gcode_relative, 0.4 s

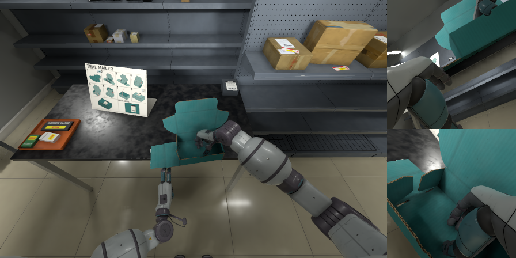R 598 -50 752, -13 7 -99, 84 54 -7, 33, tips 21 30 154, 30 84 154, 6 82 152. L 462 136 645, 77 3 -63, -62 -12 -77, 104, tips 21 4 154, 30 -120 155, 6 -120 155. Base. Head 0 52. Camera 168 0 1474, 62 0 -78, 0 -100 0

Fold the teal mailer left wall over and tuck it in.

T1 G91 G1 X0.0 Y0.4 Z0.0 A-0.1 B0.0 C-0.4 S40.6
T1 M100 (index) -0.1 1.7 -0.5
T1 M100 (middle) -0.5 4.6 0.7
T2 G91 G1 X-0.5 Y0.2 Z1.8 A0.0 B0.0 C0.0 S104.0
